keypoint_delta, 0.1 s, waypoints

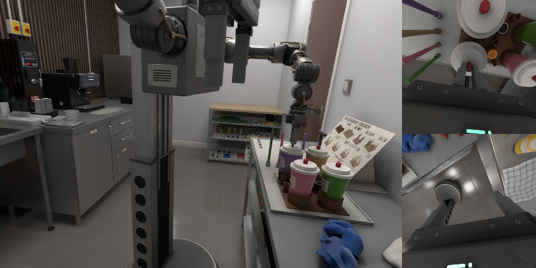R 39 3 320, 0 100 0, -40 0 -92, 110. L 418 267 917, 0 100 0, -15 0 -99, 14. Base. Camera 463, 1 27 96, 100 -5 0

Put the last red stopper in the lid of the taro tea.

R500500500 L500512500501500510498500490 B500500501
